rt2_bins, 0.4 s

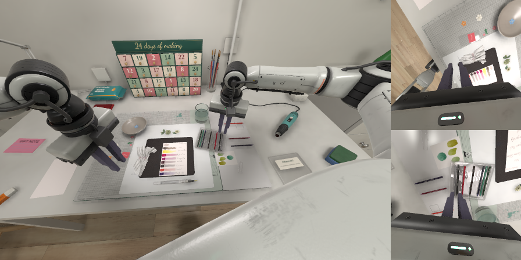R 450 -289 46, 6 -5 -100, 66 75 0, 12. L 404 118 118, 0 0 -100, 81 -59 0, 20. Base. Head -22 49. Camera 142 -30 482, 61 -25 -75, -38 -92 0

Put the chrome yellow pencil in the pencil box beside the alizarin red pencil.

0 152 100 128 131 131 72 225 128 128 128 128 128 128 216 128 128 128 128 128
